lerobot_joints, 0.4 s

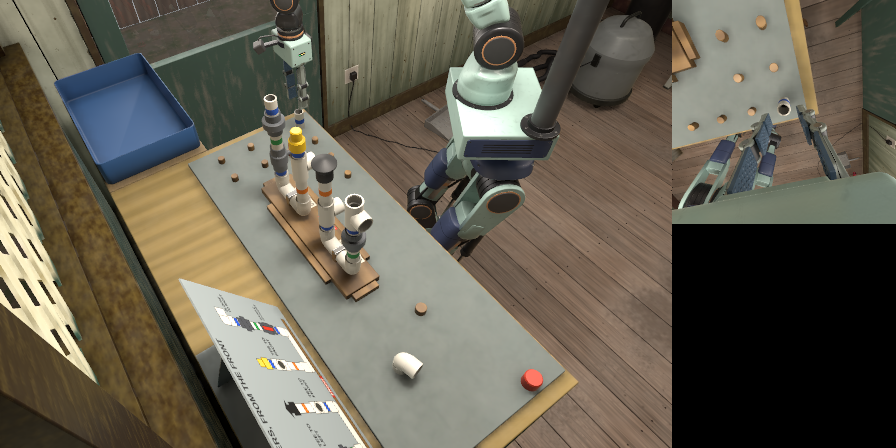R joints 7 30 0 105 0 45 -43, 507 -61 120, -1 0 -100, 58 -81 0, 46. Torso joints 415. Base. Camera 362 1001 926, 3 -61 -79, -100 -3 -1
{"j1.pos": 7.0, "j2.pos": 30.2, "j3.pos": -0.4, "j4.pos": 104.8, "j5.pos": 0.2, "j6.pos": 45.3, "j7.pos": -43.3, "grip.pos": 33, "t1.pos": 414.7, "forward.pos": 0.0, "left.pos": 0.0, "turn_left.pos": 0.0}

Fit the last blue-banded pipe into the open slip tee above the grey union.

{"j1.pos": 7.0, "j2.pos": 34.0, "j3.pos": -0.3, "j4.pos": 105.9, "j5.pos": 0.1, "j6.pos": 40.3, "j7.pos": -43.1, "grip.pos": 33, "t1.pos": 414.7, "forward.pos": -0.1, "left.pos": 0.1, "turn_left.pos": 0.0}
